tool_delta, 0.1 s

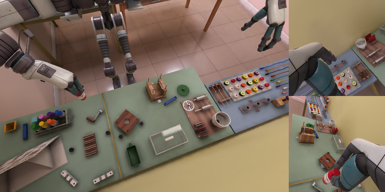R -289 479 250, 1 100 0, 95 -1 -32, 8, tips 22 38 153, 24 78 155, 9 56 79. L 525 441 519, 0 100 0, -27 0 96, 119, tips 22 14 152, 30 -130 154, 6 -130 154. Base. Camera 767, 0 91 42, 100 0 0

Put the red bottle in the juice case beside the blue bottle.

R465456501501499504492t501510497i501489497m500500500 L500500501500500500500 B500500500
